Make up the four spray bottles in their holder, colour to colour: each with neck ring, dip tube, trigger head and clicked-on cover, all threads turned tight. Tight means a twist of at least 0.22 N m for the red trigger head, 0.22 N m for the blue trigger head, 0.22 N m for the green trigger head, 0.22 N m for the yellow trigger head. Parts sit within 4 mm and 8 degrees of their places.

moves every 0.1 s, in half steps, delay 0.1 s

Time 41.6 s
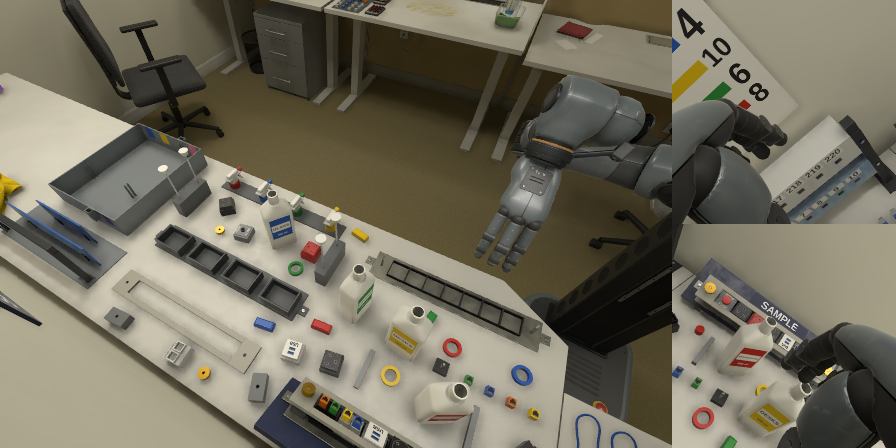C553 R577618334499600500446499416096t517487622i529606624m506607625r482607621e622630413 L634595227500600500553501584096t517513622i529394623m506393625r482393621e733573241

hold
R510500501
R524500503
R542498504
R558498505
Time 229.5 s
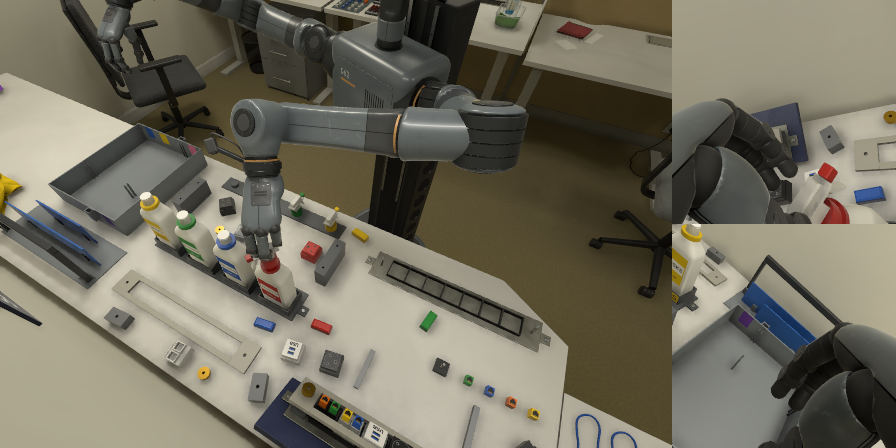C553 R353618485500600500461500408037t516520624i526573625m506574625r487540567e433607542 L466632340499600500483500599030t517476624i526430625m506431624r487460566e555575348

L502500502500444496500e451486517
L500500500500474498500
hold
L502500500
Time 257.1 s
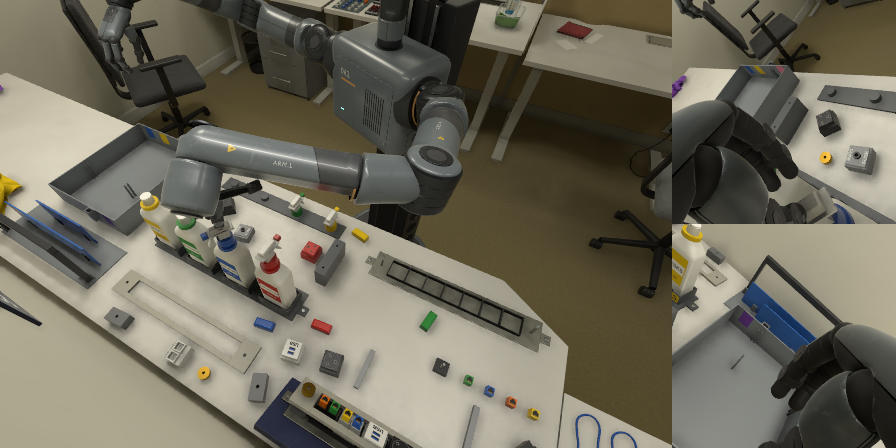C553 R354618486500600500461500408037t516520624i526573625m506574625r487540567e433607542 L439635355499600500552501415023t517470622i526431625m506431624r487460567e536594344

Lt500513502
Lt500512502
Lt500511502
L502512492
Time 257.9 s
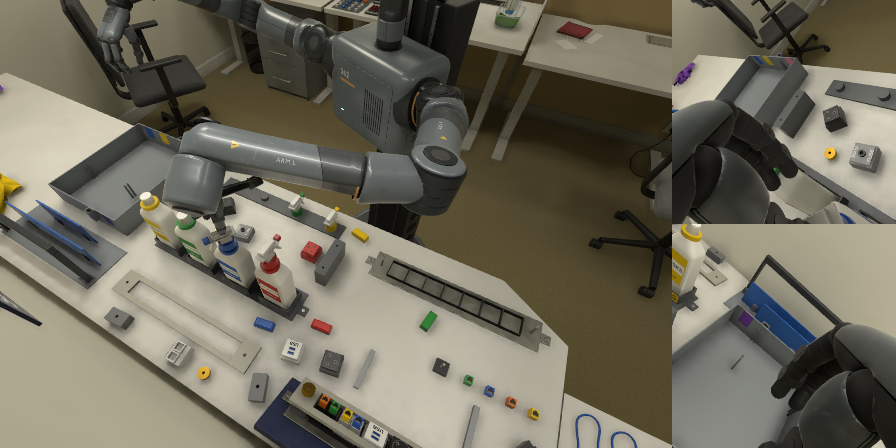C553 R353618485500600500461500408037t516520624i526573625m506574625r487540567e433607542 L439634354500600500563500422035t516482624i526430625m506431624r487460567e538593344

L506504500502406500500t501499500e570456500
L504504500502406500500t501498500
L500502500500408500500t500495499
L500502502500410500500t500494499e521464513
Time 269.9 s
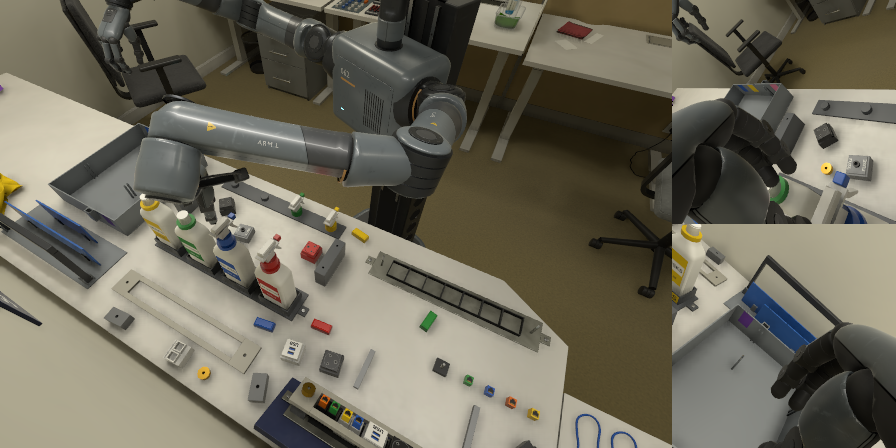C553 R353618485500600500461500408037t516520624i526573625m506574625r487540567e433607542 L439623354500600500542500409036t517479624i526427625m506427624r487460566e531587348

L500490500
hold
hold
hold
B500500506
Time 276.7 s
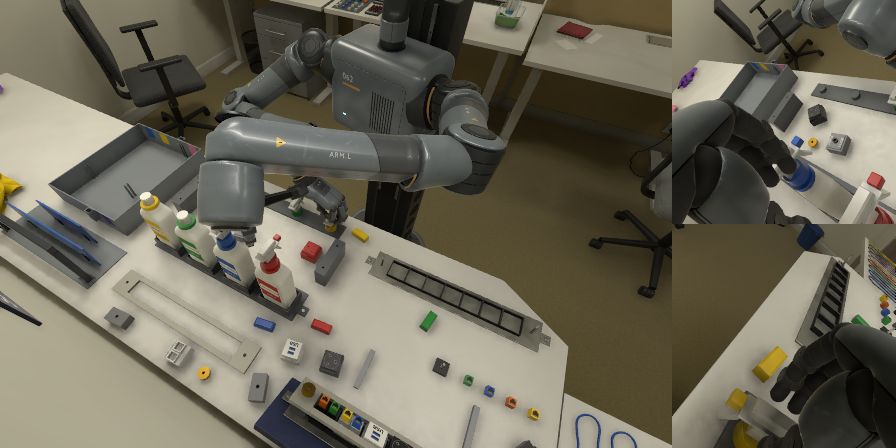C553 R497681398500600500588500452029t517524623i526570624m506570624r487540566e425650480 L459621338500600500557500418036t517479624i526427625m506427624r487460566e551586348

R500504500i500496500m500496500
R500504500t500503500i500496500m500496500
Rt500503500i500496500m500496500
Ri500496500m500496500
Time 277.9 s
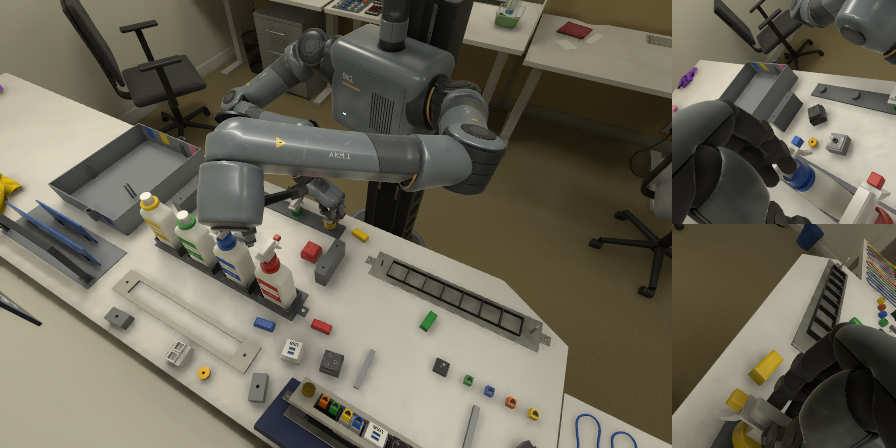C553 R496677398500600500588500453011t517533623i525560625m506560624r487540565e425649479 L459621338500600500557500418036t517479624i526427625m506427624r487460566e551586348

R435422492500518500500t501509497i500494498m500495498r500501498
R417436491502522500500t501511497i499494498m500495498r500501498
R405448487500524500500t501511497i499493498m500494498r500501498
R401456486500526500500t501513497r500500498
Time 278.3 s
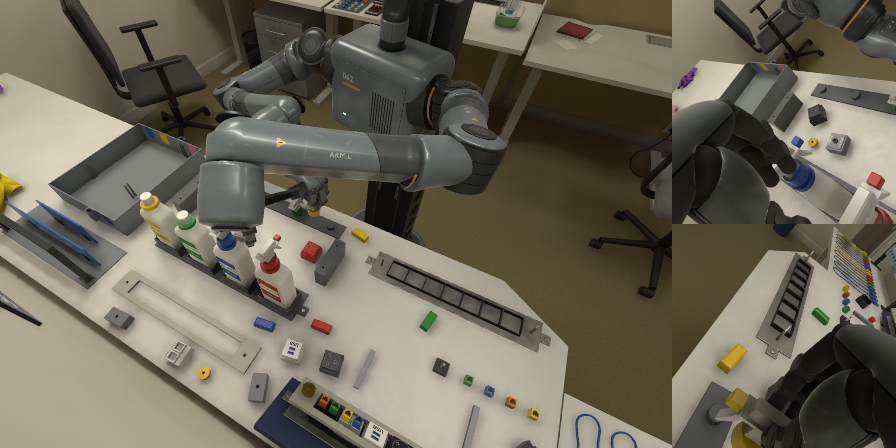C553 R483661397500600500581500441010t517533623i525559625m506559624r487541562e420641482 L459621338500600500557500418036t517479624i526427625m506427624r487460566e551586348

R399460488500530500500
R401460488500534500500t501515495i499492497m500493497r500500498
R409464489500538500500
R417468489500538502500t502516494i499491497m500492496r500501498
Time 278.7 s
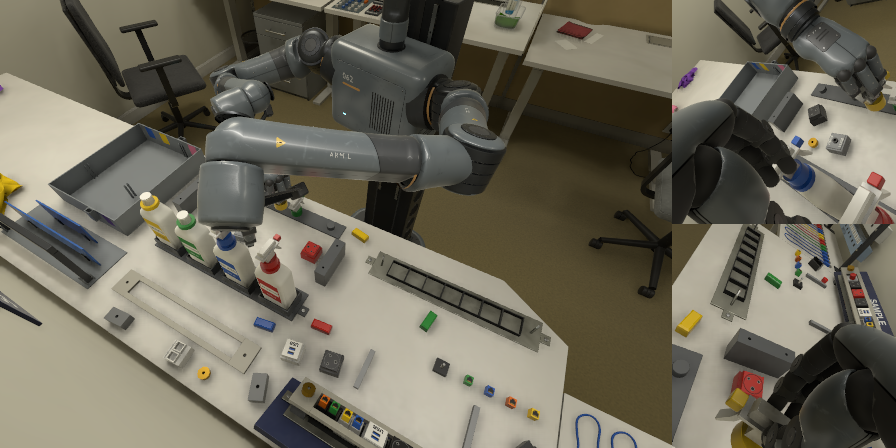C553 R462652394501600500566499425009t517533624i525559625m506559625r487541560e418635490 L459621338500600500557500418036t517479624i526427625m506427624r487460566e551586348

R427472490500538502500
R435474492500538500500t503518494i499490497m500491496
R439474491500538500500
R444476493500538502500
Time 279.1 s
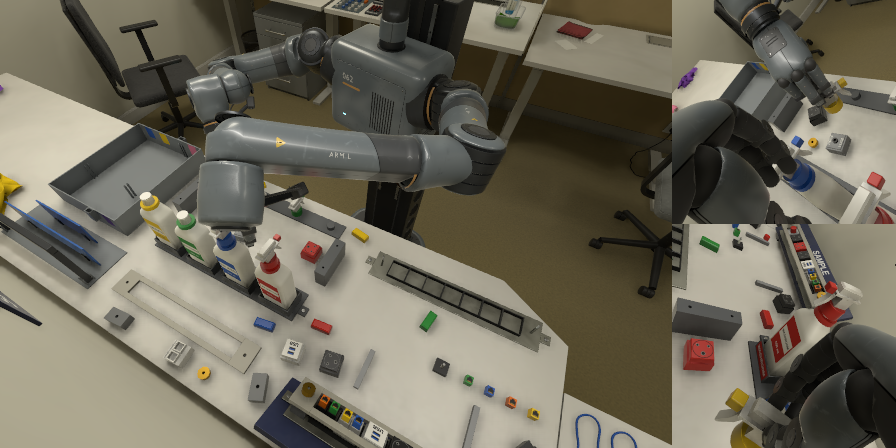C553 R445646391501600500541500409009t517534623i525559625m506559625r487542558e417630494 L459621338500600500557500418036t517479624i526427625m506427624r487460566e551586348

R448478495500538502500i499489496r500501499
R452480495500538502500
R456482495500538500500
R458484494500538500500
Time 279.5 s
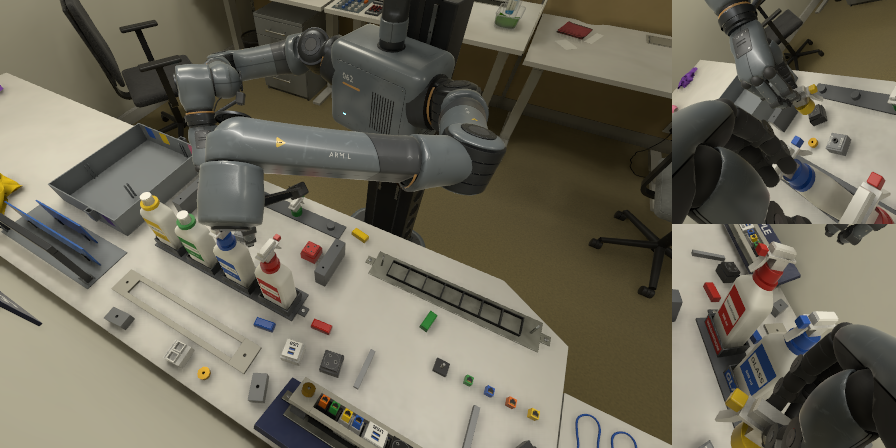C553 R433641390500600500514500401009t517533623i525559625m506559625r486543557e416627496 L459621338500600500557500418036t517479624i526427625m506427624r487460566e551586348

R458484494500538502500
R460484494500538502500
R464486496500538500500
R466484496500536500500
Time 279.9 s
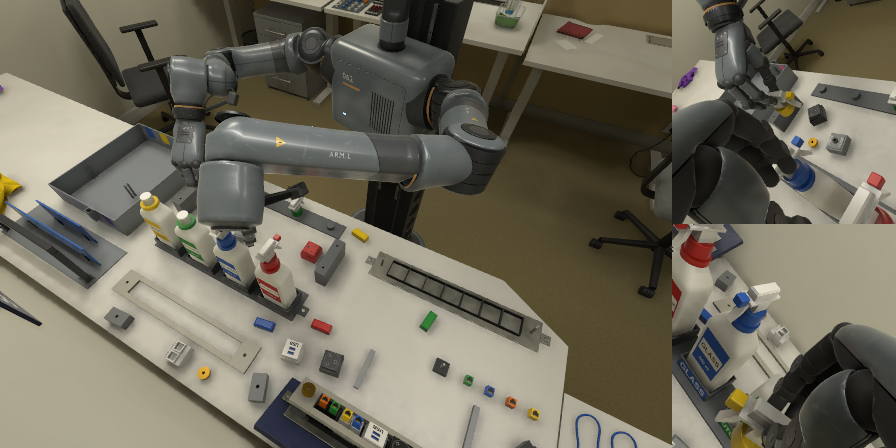C553 R424637389500600500485500401009t517533623i525559625m506559625r486543557e415624495 L459621338500600500557500418036t517479624i526427625m506427624r487460566e551586348

R466486496500536502500
R468486496500538502500
R468486496500538502500
R470488496500538500500
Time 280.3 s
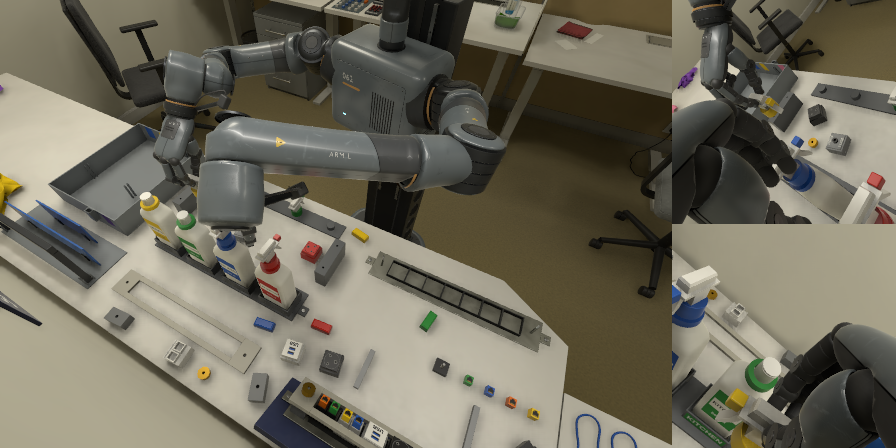C553 R417634388500600500458500409009t517533623i525559625m506559625r486543557e415622493 L459621338500600500557500418036t517479624i526427625m506427624r487460566e551586348

R472488496500538500500
R472488498500538502500
R472488498500538502500
R472488498500538500500
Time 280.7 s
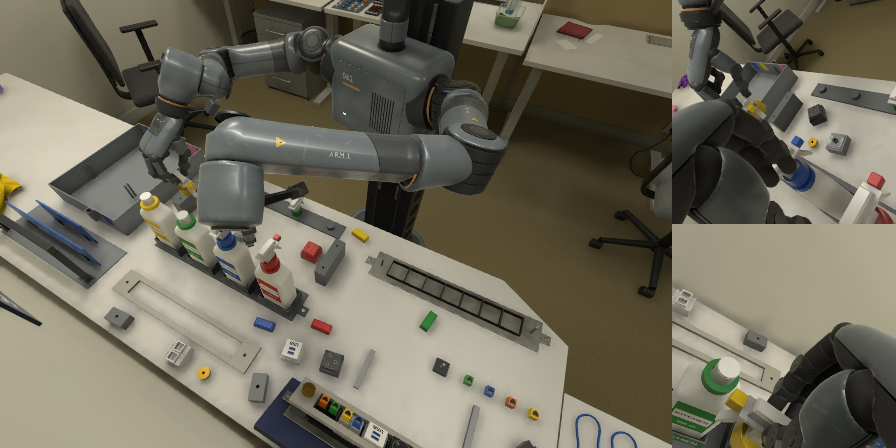C553 R410632387500600500434500425009t517533623i525559625m506559625r486543557e414621488 L459621338500600500557500418036t517479624i526427625m506427624r487460566e551586348

R474488496500536500500
R476488495500536502500
R476490497500538502500
R476490497500538502500
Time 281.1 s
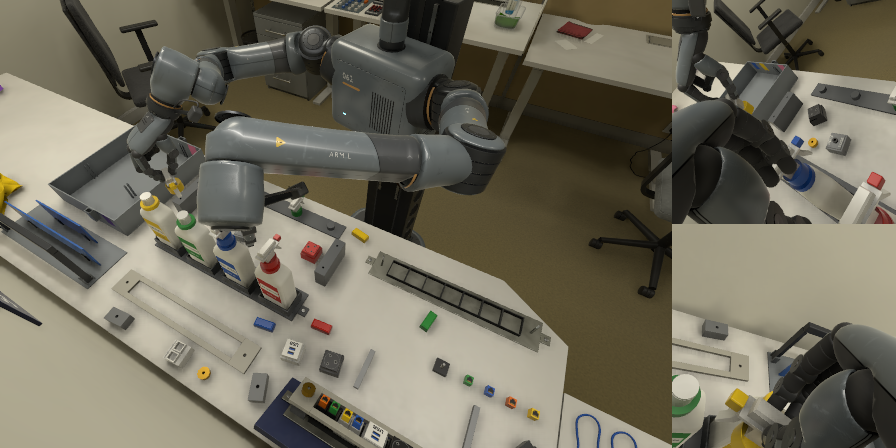C553 R404629386500600500415500447009t517533623i525559625m506559625r486543557e415619482 L459621338500600500557500418036t517479624i526427625m506427624r487460566e551586348

R476490497500538500500e502480470
R478490497500538500500e501464478
R478490499500538500500m500490495r500500499e499452482
R478490499500536502500e501448484 Le500502502
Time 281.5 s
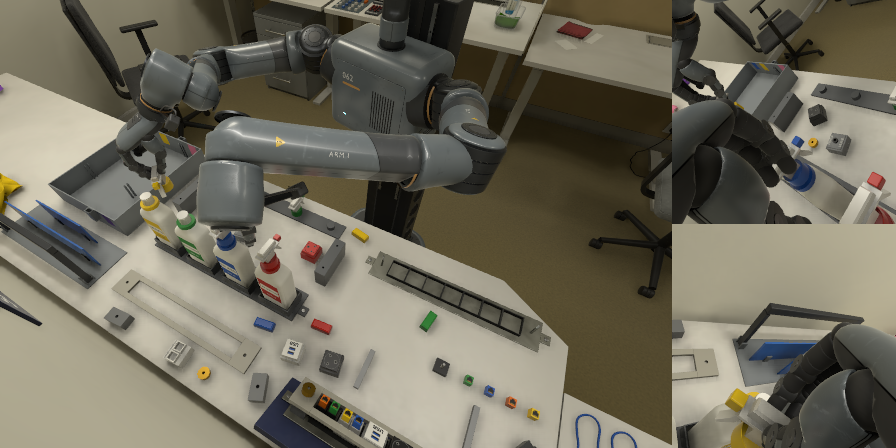C553 R399627385500600500404500474009t517533623i525559625m506559625r486543557e415614476 L459621338500600500557500418036t517479624i526427625m506427624r487460566e551586348

R478488497500536502500e505450480
R478488497500538500500e507452480
R480490497500538500500e510452473
R480490497500538500500e512454473
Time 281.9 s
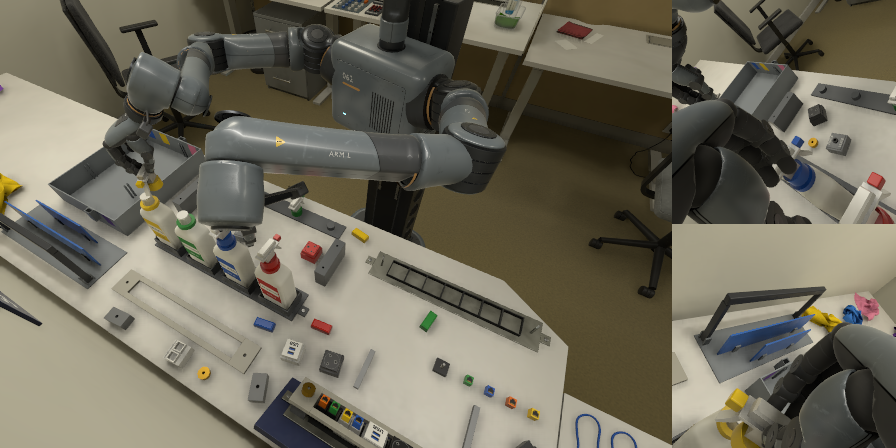C553 R394625385500600500400500502009t517533623i525559625m506559625r486543556e416604472 L459621338500600500557500418036t517479624i526427625m506427624r487460566e551586348

R480490499500538500500e514454471
R480490499500536502500e515460475
R482492499500536502500e516470471
R482492499500534500500e518472469
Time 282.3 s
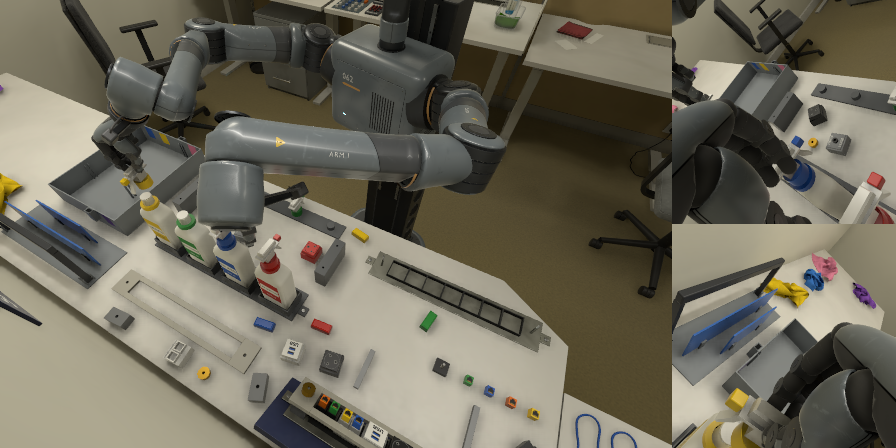C553 R389623384500600500405500530009t517533623i525559625m506559625r486543556e419594466 L459621338500600500557500418036t517479624i526427625m506427624r487460566e551586348

R486492499500528500500e516478473
R490494499500520502500e513484481
Re505494490
R500498500500502500500
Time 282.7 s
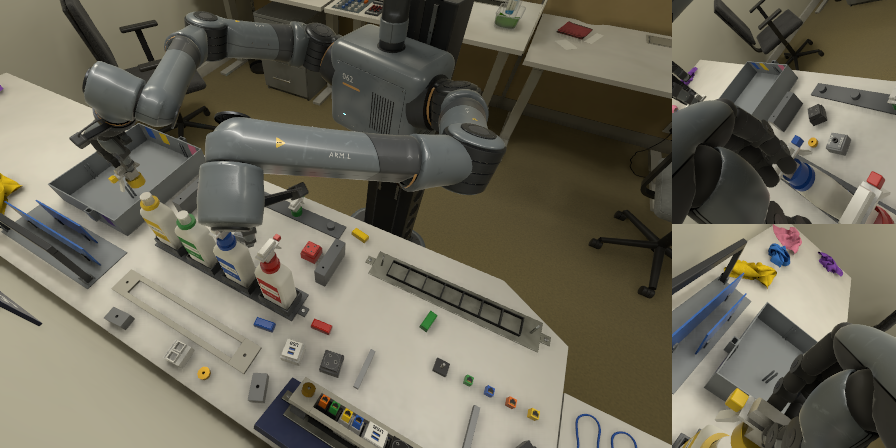C553 R386622384500600500413500550009t517533623i525559625m506559625r486543556e422589460 L459621338500600500557500418036t517479624i526427625m506427624r487460566e551586348

hold
hold
R500518498500496500500e498498506
R500534496500494500500e498494508
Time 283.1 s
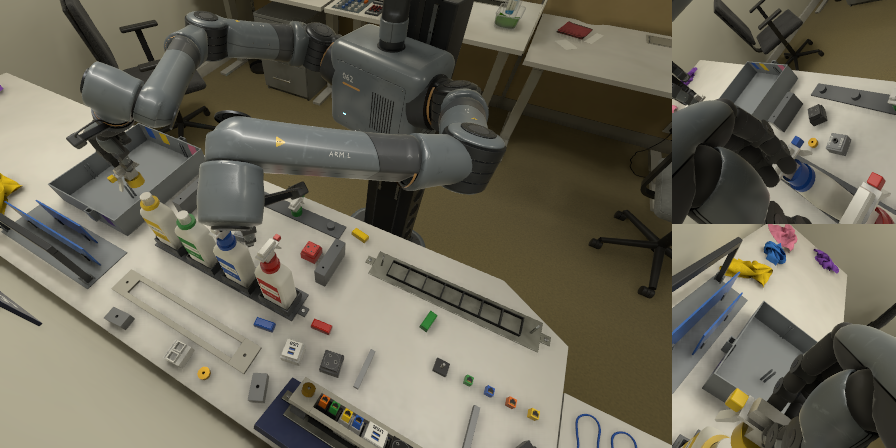C553 R386622384500600500414500551009t517533623i525559625m506559625r486543556e422589460 L459621338500600500557500418036t517479624i526427625m506427624r487460566e551586348

R500536496e500492508
R500530498498498500500e500490506
R500518500e500492506
hold
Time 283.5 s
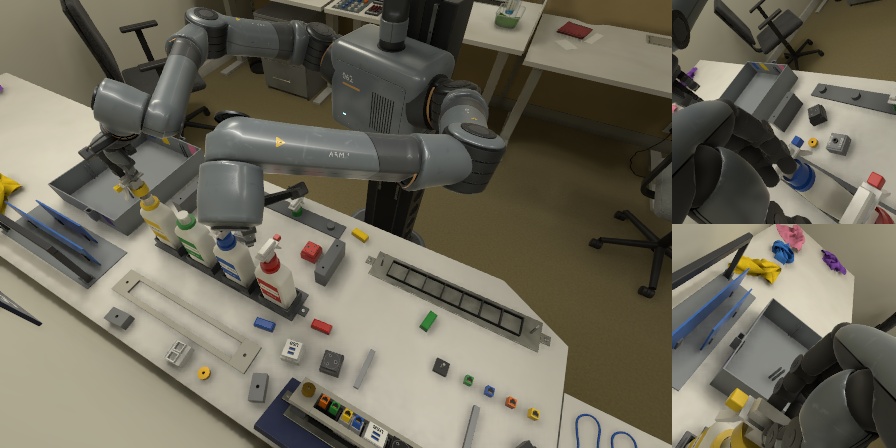C553 R386629383500600500412500548009t517533623i525559625m506559625r486543556e422588461 L459621338500600500557500418036t517479624i526427625m506427624r487460566e551586348

hold
hold
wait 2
R502506502
R502514502
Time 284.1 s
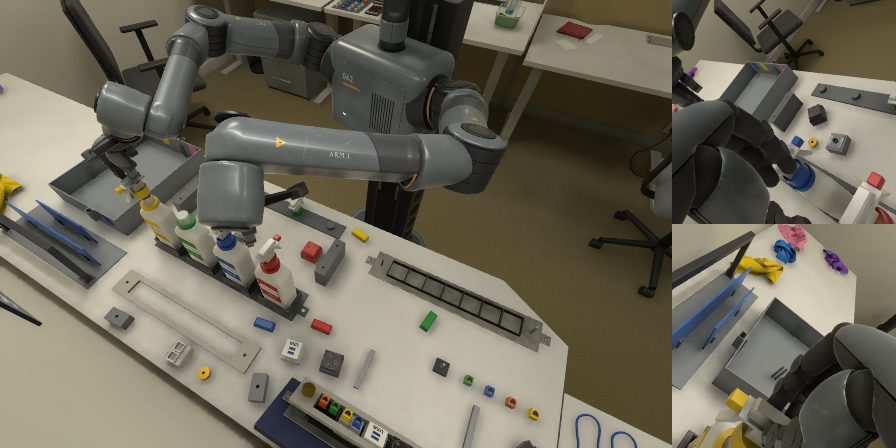C553 R386630383500600500412500548009t517533623i525559625m506559625r486543556e422587462 L459621338500600500557500418036t517479624i526427625m506427624r487460566e551586348

R502516502
R500516502
hold
R500502500
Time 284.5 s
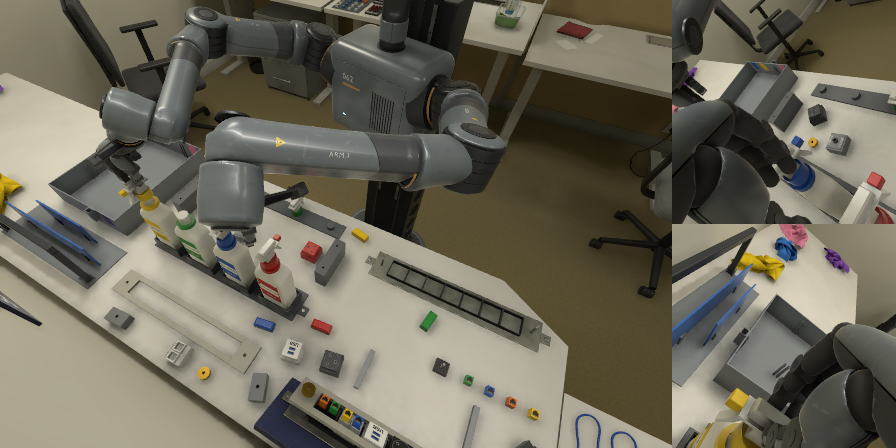C553 R386633384500600500412500548009t517533623i525559625m506559625r486543556e422588462 L459621338500600500557500418036t517479624i526427625m506427624r487460566e551586348

hold
hold
R502508498
R504516496500504500500
R504514498500528500500e516488469
